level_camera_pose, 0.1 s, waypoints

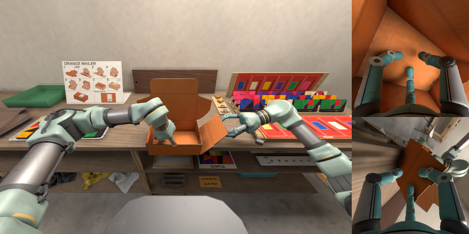R 205 367 381, -91 42 -1, -42 -91 0, 40, tips 0 -28 146, 24 14 147, -25 14 146. L -32 430 391, 16 92 36, 39 -40 83, 38, tips 0 28 147, 24 -14 147, -23 -13 147. Base. Head 0 37. Camera 454, 0 61 79, 100 0 0
R551592345409542499458409500040t500500500i500500500m500500500 L492608348516592536539460583038t500500500i500500500m500500500 B500500500 E500500

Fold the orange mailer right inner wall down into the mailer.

R545589345409542500458409501041t500500501 L492610348516592535540461583048t500501501i503493503m493492503 E496500
